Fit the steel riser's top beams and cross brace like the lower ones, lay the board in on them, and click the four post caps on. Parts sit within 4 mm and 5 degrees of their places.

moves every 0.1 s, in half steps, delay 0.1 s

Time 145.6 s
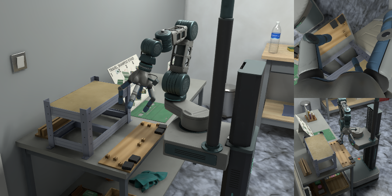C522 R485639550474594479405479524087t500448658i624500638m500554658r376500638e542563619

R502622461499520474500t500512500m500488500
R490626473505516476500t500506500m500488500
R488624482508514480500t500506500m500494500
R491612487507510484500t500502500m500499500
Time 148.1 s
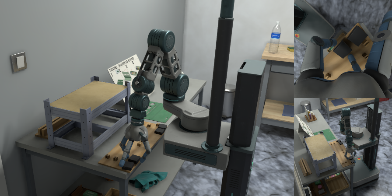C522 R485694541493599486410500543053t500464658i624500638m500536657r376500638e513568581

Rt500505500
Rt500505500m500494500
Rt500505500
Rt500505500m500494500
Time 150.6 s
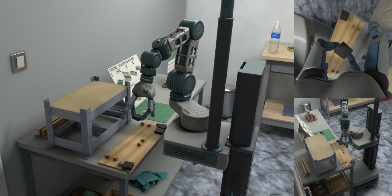C522 R490643567478596481436500576036t500477656i598500656m500531658r403500656e559564623

R495412587493538504500
R482420591494540501500
R467432599496542501500
R454446603496544499500
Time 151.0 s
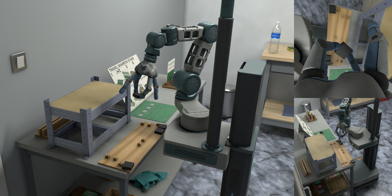C522 R488627583471594483456503590036t500477656i597500656m500531658r403500656e574566619

R442464604498544498500
R433478601500542498500
R426488599502540498500
R422496598504540497500
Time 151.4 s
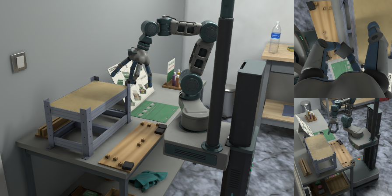C522 R473620608469595491489505599036t500477656i597500656m500531658r403500656e565562611

R420500596504540499500
R420502596504540501500
R420502596504538501500
R419502594504536501500
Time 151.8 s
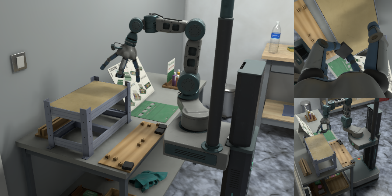C522 R459620627469595501515504599036t500477656i597500656m500531658r403500656e548561613

R414506591504534501500
R412512589504530497500e394520530
R407518584500522492500
R406526580500514488500
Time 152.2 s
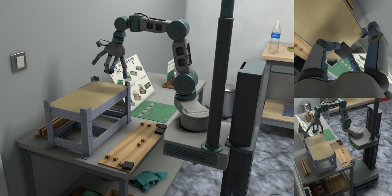C522 R440622649474596508538502592036t500477656i597500656m500531658r403500656e525565620

R406534570499506484500
R416538558496502482500
R444538538498500488500
R473532516499500496500
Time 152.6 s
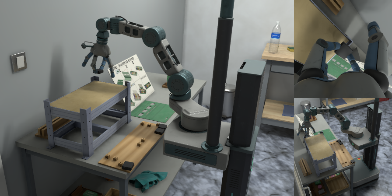C522 R425629661485599506541500591036t500477656i597500656m500531658r403500656e498577628

R490516502
R496506499502500500500t500519490m500466482
R496504499t500514494i498500501m500475489r502500501
Rt500509497m500482493
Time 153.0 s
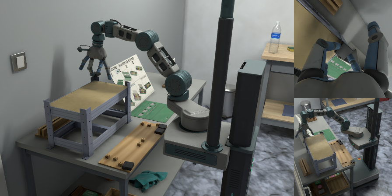C522 R423633662486599507541500591036t500477656i597500656m500531658r403500656e496578627

Ri499500500r501500500
Rt500510496
R500502500i501500499r499500500
R500510498498502502500
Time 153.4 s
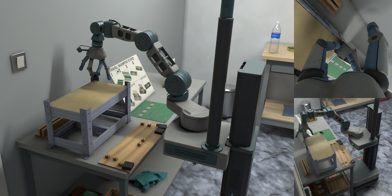C522 R423633662486599507541500591037t500475657i596500656m500531658r404500656e496578627

R501518496497502505500
R501522496
R502522498
R500524498
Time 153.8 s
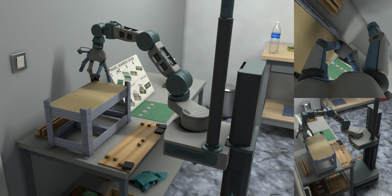C522 R423636661484599506542502591037t500475657i596500656m500531658r403500656e499578628

R502524500
R502528500t500513494i501500500m500479491r499500499
R500534500t500515492m500476489
Rt500517492m500472487
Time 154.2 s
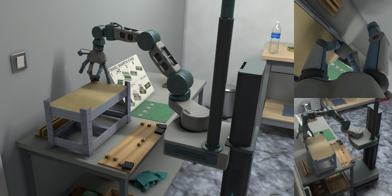C522 R422638661483598506542501591036t500476657i597500656m500531657r403500656e499578628

Rt500519491m500468485
R502520500t500521489m500466482
R502510500t500522489m500464481
R502502500
